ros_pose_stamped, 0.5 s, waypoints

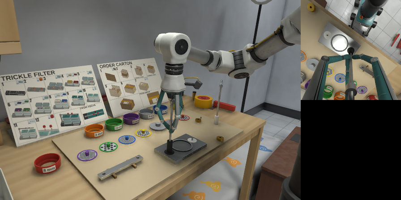R 418 -82 944, 0 0 -100, 20 98 0, 8, tips 0 -9 199, 6 7 200, -10 -7 197. Base. Camera 117 557 1301, 49 -80 -33, -85 -53 2
pose: {position: {x: 0.4182, y: -0.0820, z: 0.9443}, orientation: {x: -0.102, y: -0.995, z: -0.001, w: 0.003}}
gripper: {position: 0.0076}
thumb: {thumb_x: 0.0000, thumb_y: -0.0090, thumb_z: 0.1990}
index: {index_x: 0.0062, index_y: 0.0069, index_z: 0.1996}
middle: {middle_x: -0.0100, middle_y: -0.0072, middle_z: 0.1973}
base: {forward: 0.0000, left: 0.0000, turn_left: 0.000}

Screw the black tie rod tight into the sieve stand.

pose: {position: {x: 0.4184, y: -0.0815, z: 1.0495}, orientation: {x: 0.142, y: -0.990, z: -0.001, w: 0.001}}
gripper: {position: 0.0231}
thumb: {thumb_x: 0.0000, thumb_y: -0.0187, thumb_z: 0.1990}
index: {index_x: 0.0153, index_y: 0.0102, index_z: 0.1994}
middle: {middle_x: -0.0163, middle_y: 0.0074, middle_z: 0.1992}
base: {forward: 0.0002, left: -0.0002, turn_left: 0.000}
